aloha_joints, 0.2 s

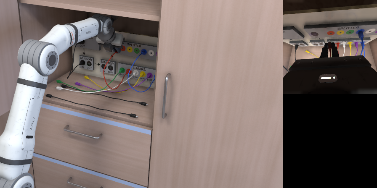R joints 2 22 70 5 41 -7, 777 -18 189, 74 2 -68, 3 -100 0, 11. Torso joints 316. Base. Camera -530 -619 655, 85 31 -43, 36 -93 5
[0.042, 0.377, 1.226, 0.084, 0.714, -0.116, 0.10, 0.316, 0.000, 0.000, 0.000]

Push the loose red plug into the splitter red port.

[0.039, 0.425, 1.151, 0.036, 0.740, -0.049, 0.00, 0.316, 0.000, 0.000, 0.000]
